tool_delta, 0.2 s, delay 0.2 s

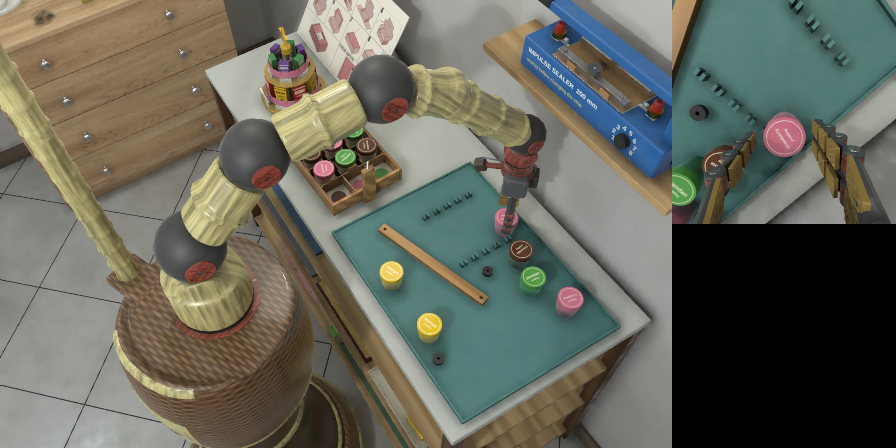R 301 1304 915, 0 100 0, 22 0 97, 72. Base. Camera 2199, -7 82 57, 100 8 0

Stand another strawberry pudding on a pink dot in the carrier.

R501500504500500500500 B500500500
